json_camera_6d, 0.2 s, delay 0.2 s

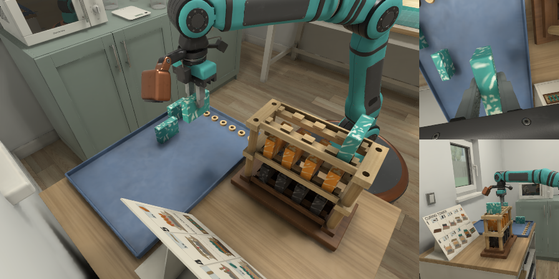R -38 -108 689, 1 71 70, 74 46 -48, 25. Camera 1436, -1 -71 -70
{"arm": {"position": [-0.038, -0.108, 0.689], "rotation": [0.670, -0.527, 0.523, 0.742, 0.464, -0.484], "gripper": 0.025}}

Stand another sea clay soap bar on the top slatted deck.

{"arm": {"position": [0.039, -0.125, 0.606], "rotation": [0.664, -0.531, 0.526, 0.747, 0.459, -0.481], "gripper": 0.000}}
